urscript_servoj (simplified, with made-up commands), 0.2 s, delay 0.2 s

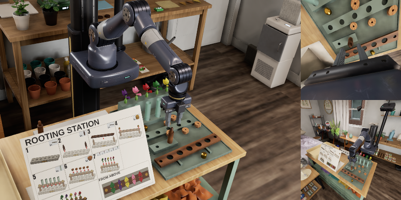R joints -1 58 46 0 76 6, 675 16 132, 0 0 -100, 8 100 0, 38. Torso joints 477. Base. Camera 1536 -715 1019, -67 47 -58, 53 85 8
servoj([-0.0244, 1.0196, 0.7994, 0.0012, 1.3178, 0.1081])
rq_move(166)
set_torso([0.477])
set_base([0.000, 0.000, 0.0000])

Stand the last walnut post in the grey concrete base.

servoj([-0.0206, 1.0279, 0.8047, 0.0012, 1.3044, 0.1041])
